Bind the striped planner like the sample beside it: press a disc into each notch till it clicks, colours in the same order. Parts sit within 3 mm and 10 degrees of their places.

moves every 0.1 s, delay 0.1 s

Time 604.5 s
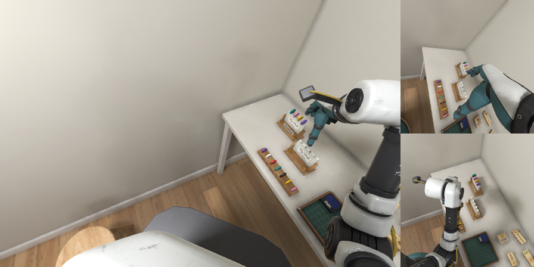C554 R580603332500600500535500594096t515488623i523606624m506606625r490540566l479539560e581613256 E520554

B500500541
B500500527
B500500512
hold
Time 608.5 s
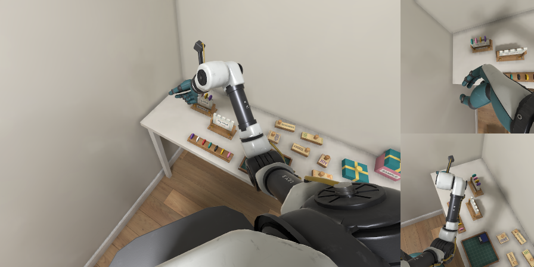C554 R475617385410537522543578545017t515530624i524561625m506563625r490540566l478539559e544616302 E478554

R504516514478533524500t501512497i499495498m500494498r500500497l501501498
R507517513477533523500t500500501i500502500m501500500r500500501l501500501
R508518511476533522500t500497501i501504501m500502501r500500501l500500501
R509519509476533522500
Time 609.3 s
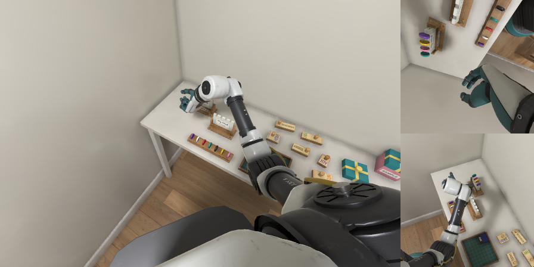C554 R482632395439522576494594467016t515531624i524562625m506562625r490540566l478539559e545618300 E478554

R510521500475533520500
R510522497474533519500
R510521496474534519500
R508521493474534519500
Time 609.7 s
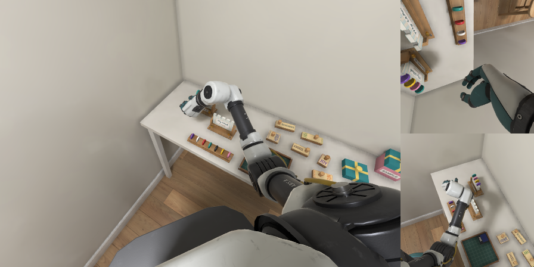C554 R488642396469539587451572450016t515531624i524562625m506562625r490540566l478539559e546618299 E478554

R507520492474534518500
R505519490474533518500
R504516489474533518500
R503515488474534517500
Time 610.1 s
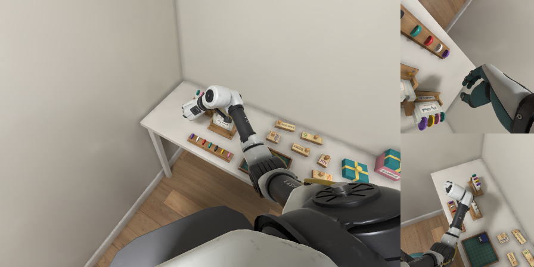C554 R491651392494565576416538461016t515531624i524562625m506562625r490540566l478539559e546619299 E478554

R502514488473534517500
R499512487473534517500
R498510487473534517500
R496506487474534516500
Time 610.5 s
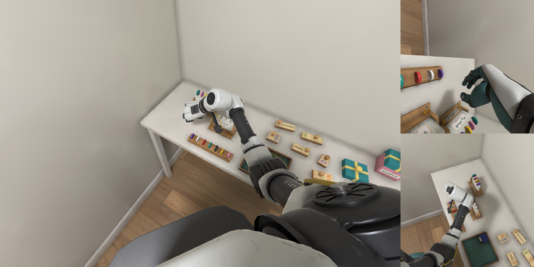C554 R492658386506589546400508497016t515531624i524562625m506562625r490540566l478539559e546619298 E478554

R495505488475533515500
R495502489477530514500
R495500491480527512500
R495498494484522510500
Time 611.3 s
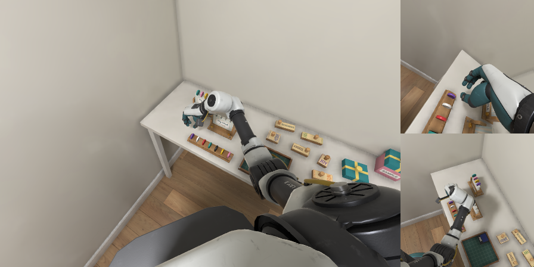C554 R489660380495600504415493552016t515531624i524562625m506562625r490540566l478539559e547619298 E478554

hold
hold
R500504499
R500510499
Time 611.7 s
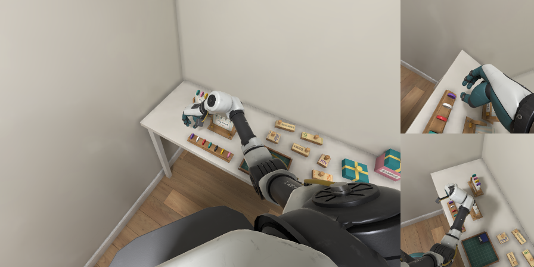C554 R489660380495600504415494552016t515531624i524562625m506562625r490540566l478539559e546619298 E478554

R500519499
R500523499
R500521499
R500515499
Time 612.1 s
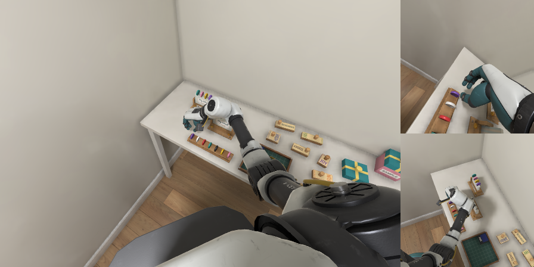C554 R489669380495600503415494552016t515531624i524562625m506562625r490540566l478539559e545620297 E478554

R499507498
hold
hold
R500498499
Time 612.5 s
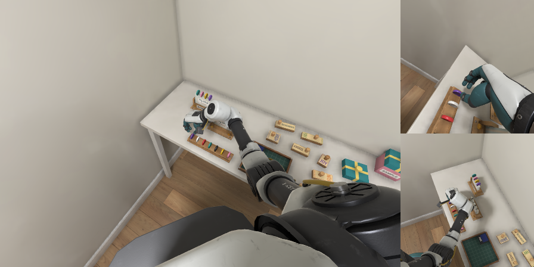C554 R489671380495600504415494552016t515531624i524562625m506562625r490540566l478539559e545620297 E478554

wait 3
R499497499
R499496498
hold
hold
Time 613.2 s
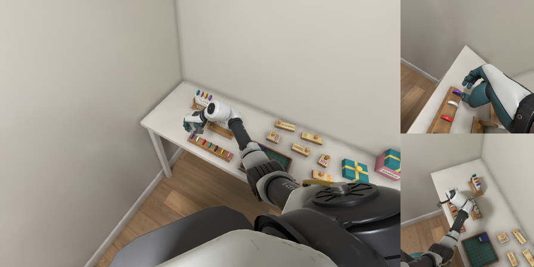C554 R489671380495600504415494552016t515531624i524562625m506562625r490540566l478539559e545620297 E478554

hold
R500511499
R500522499
R500524499t500505499i499497499m500497499
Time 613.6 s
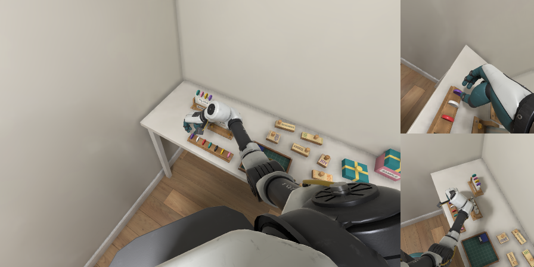C554 R489677380495600503415494552016t515531624i524562625m506562625r490540566l478539559e544620297 E478554

R500515500t500504500i500495500m500495500
R500507499
R499502499t500502501i500496501m500496501
Rt500502501i500495500m500495500
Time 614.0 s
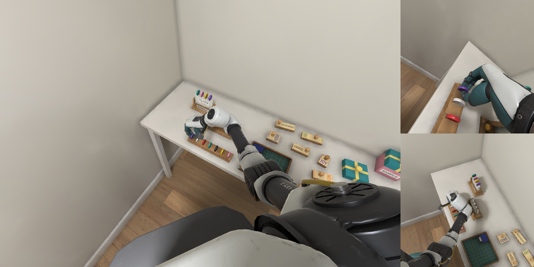C554 R489680380495600503415494552007t515535624i524557626m506557626r490540566l478539559e543620297 E478554

R499499499t500503501i500494500m500495500
Ri500494500m500494500
R500497499t500508497i499497498m500497498
R500492498t501516493i498494496m500495496r500500497l501500497
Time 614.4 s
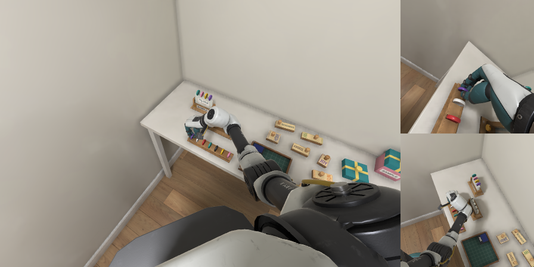C554 R489680380495600504415493552003t515535625i524553626m506553626r490540566l478539559e543620297 E478554

R500483498t502522490i498492495m499493494
R500469499t502520492i498491496m499492495r500500497
R501457499i497490496m499490495r500500497l501500498
R505448500t502518493l501500498
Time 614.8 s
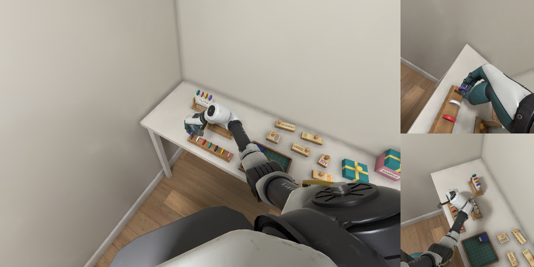C554 R489667380495600504415493552001t515538624i523554625m506554625r490540561l479539556e545620297 E478554

R511445501r500500497l500500498
R526452505r500500497l500500498
R540464507
R552480509r499501498l500501498
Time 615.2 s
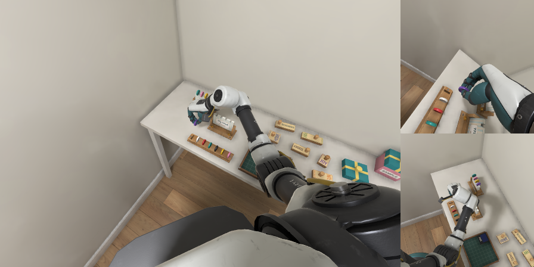C554 R501650382495600504415493552001t515538624i523555625m506554625r491540559l479539553e555616300 E478554

R557491510
R558498510
R557499510500499500500r500501499l500501499
R553501509
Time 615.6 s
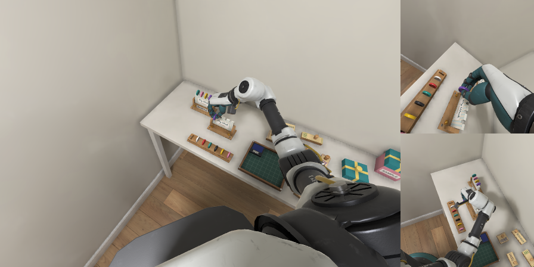C554 R521650386494600503414493551001t515538624i523555625m506554625r490541557l478541552e569610301 E478554

R545504508
R529510505m499491496r500501499l500501499
R514513502
R504509500
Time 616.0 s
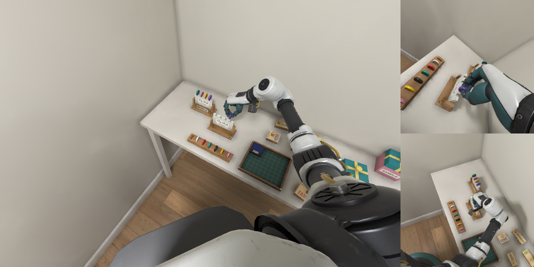C554 R534654389494600503414493551001t515538624i523555625m505554625r490542556l478542551e573607301 E478554

hold
hold
hold
R499499499t503523490i498487495m500489494r500501500
R500501499t503524490i498486495m500488494
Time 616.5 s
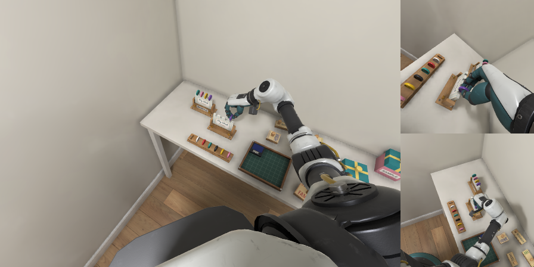C554 R535655389495600503414493551001t515538624i523555625m505554625r490542556l478542551e573607301 E478554

R500503499t503525489
R500504499i497487494
R499505499
R499505499
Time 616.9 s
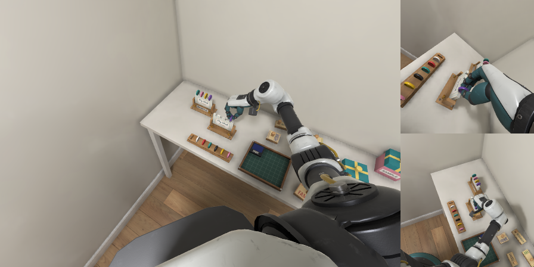C554 R535657389495600503414494551001t515538624i524553625m506554625r490543556l478542551e573607301 E478554

R499504499
R499504499
R500504499
R500505499
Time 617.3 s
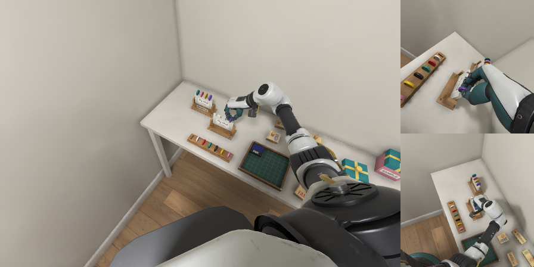C554 R535659389494600504414493551001t515538624i524554625m506554625r490543556l478542551e572608301 E478554

R500506498
R500508498
R499499500500500500500
R499499499
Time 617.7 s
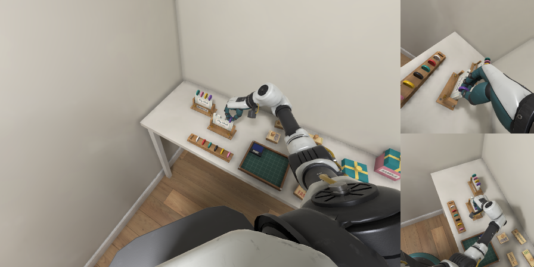C554 R535659390494600504414493551001t515538624i524554625m506554625r490543556l478542551e572608302 E478554

hold
hold
hold
hold
R499498498
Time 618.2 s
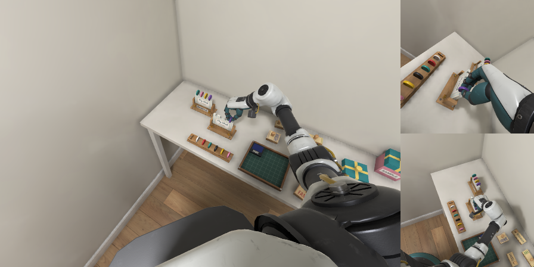C554 R535659389494600504414493551001t515538624i524554625m506554625r490543556l478542551e572608302 E478554

R499496498
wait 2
Rt503519493i498490497m499490495
R498497499t501507498i499497499m500497498
Rt500499500i500501500m500501500
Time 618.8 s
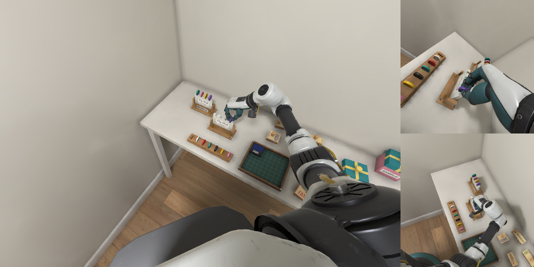C554 R535659389494600504414493551002t515537624i524554626m506554626r490543556l478542551e572608301 E478554

Rt500497500i500503500m500503500
Rt500496500i500505500m500505500
R499497499
R499492499m500502500
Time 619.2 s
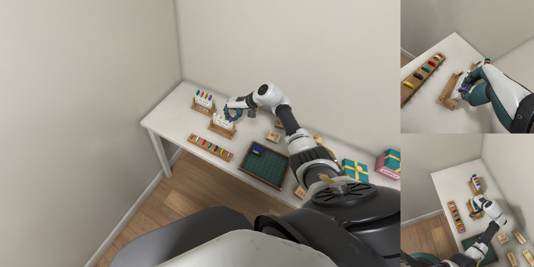C554 R534659389494600504414493551010t515533624i524558625m506559625r490543556l478542551e572608301 E478554

R499487498t500499500i500503500m500504500r500498503l500498504
R497481490t500499500i500503500m500503500r500497504l500499503
R494479480r500498506l501498505
R489483465t500499500l501500503
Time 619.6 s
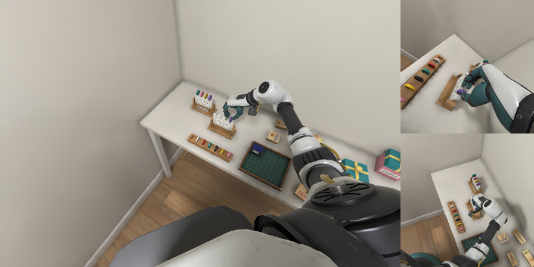C554 R533653386494600504414493551015t515532624i524562625m506562626r490540560l478540554e576607298 E478554

R486491455499501500500r500500502l500500503
R484499450r500500502l500500502
R484505451r500500502
R486518457r500500502l500500501
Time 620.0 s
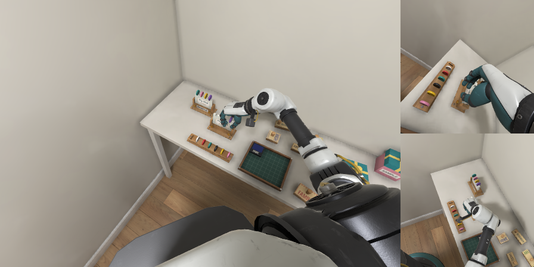C554 R527652366495600504415493552015t515532624i524562625m506562626r490540564l478540558e586609286 E478554

R489530465r500500502l500500501
R492539478
R495540488500500500500l501499501
R498534496
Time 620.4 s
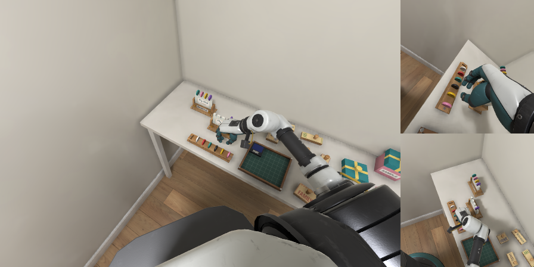C554 R525666358494600504415493552015t515532624i524562625m506562626r490540566l478540559e584614277 E478554

R499524498
R499512500
hold
hold
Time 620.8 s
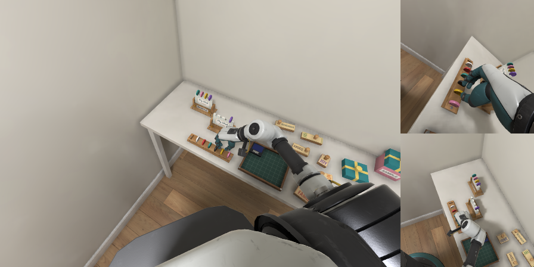C554 R525673358494600504415493552015t515532624i524562625m506562626r490540566l479539559e581617276 E478554

hold
R499507499
R499515499i500499500m500499500
R499518499t501505499i499497499m500497499r500500499
R499513500t500504500i500495500m500495500r499500500
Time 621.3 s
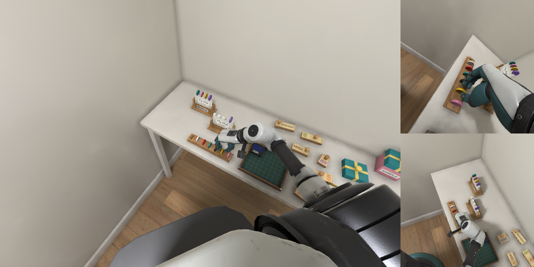C554 R525678358494600503415493552013t515533624i524561625m506561625r490540566l479539559e579618275 E478554

R499507500t500504500i500495500m500495500
R499503500i500496500m500495500r500500501
Rt500503500i500495500m500495500
Rt500503500i500495500m500495500
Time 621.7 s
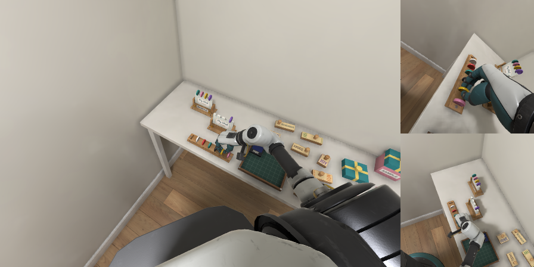C554 R525680358494600504415493552004t515536624i524555626m507555626r490540566l479539559e578619275 E478554

Rt500501500i500499500m500499500
R500498499t501508497i499497498m499497497r500500499l500500499
R500493499t502516494i498494497m499494496r500500497l500500497
R500484499t502520492i498491496m499491495l501500497
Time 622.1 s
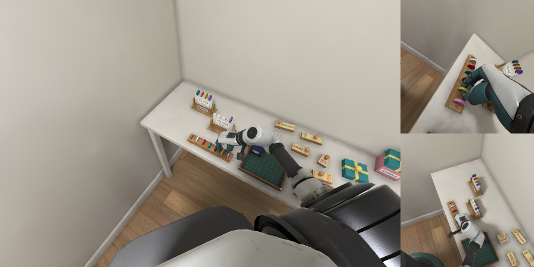C554 R525679358494600504415493552002t515537624i524555625m506555625r490540565l479539558e578619275 E478554

R499469500t502518493r500500497
R499457500r500500497l501501497
R500448505r500500497
R501445512r500500497l500500498
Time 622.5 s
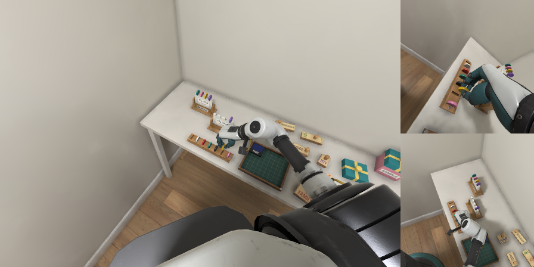C554 R525665358495600504415493552001t515538624i524554625m506554625r490540561l479540554e585613278 E478554

R502452528r500500497l500500498
R504465542
R506481553
R507492557i497491496r500501498l500501499
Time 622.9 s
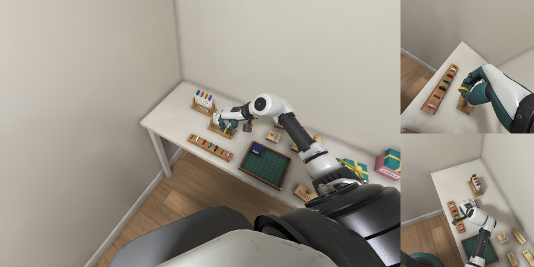C554 R527650376494600503415493552001t515538624i524554625m506554625r490540558l479540553e582609290 E478554

R507501553
R506506545
R503512528r499501499l500501499
R501514513
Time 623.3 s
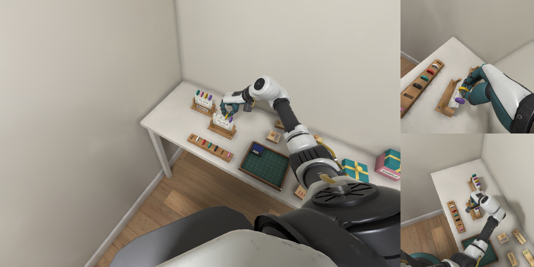C554 R529652391494600503415493552001t515538624i523554625m506554625r490541557l478541552e570607304 E478554

R501510502
Rr500502499
hold
hold
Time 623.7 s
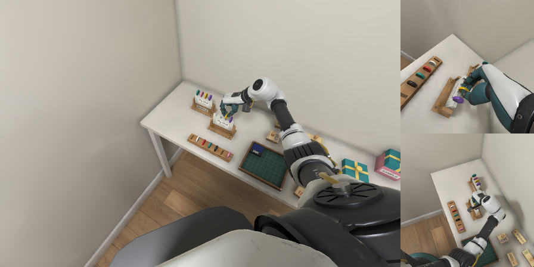C554 R530655392494600503415493552001t515538624i523554625m506554625r490543556l478542551e568607304 E478554

hold
R499499499t502523490i498488495m499489494
R498500499t502524490m499488494
R498502499i498487495
R499503499
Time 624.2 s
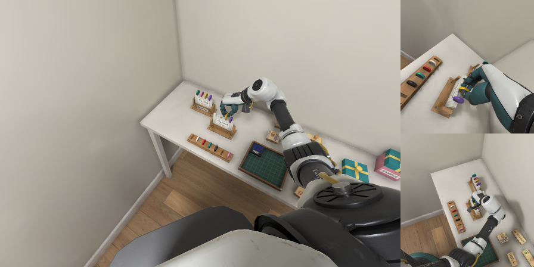C554 R529656392494600503415493552001t515538624i524554625m505554625r490543556l478542551e568607304 E478554

R500504499
R500504499
R499504499
R499504499
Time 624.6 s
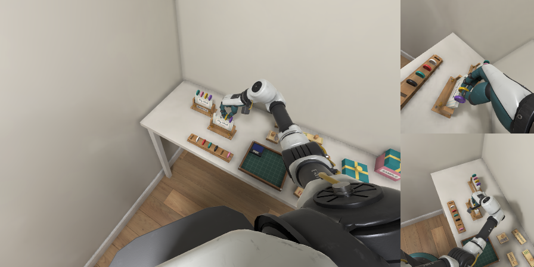C554 R530659392494600504415493552001t514538624i524554625m505554625r490543556l478542551e567608304 E478554

R499505498
R499506498
R500508498
R499499499500500500500
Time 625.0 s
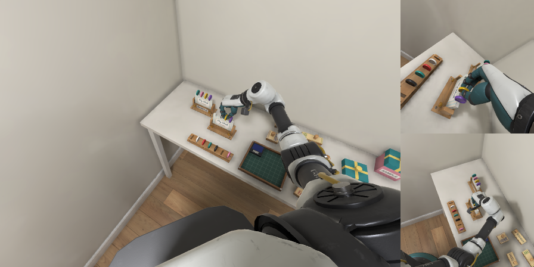C554 R530659393494600504415493552000t514538624i524553625m505554625r490543556l478542551e567608306 E478554

hold
hold
R500499499
hold
